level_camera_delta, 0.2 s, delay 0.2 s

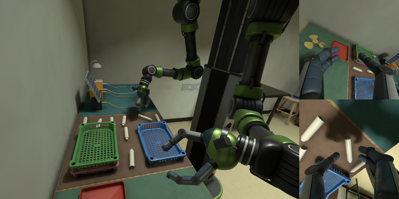R -14 457 858, 3 100 -2, 50 0 87, 46, tips 0 -32 145, 12 31 147, -12 31 147. L 72 278 262, -89 45 5, -21 -50 84, 46, tips 0 32 145, 12 -31 147, -12 -31 147. Base. Camera 538, 3 42 91, 100 -7 0

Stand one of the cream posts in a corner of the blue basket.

R499514499500500500490t500505500i500495500m500495500 L500501500500500500501t500500500i500500500m500500500 B500500500
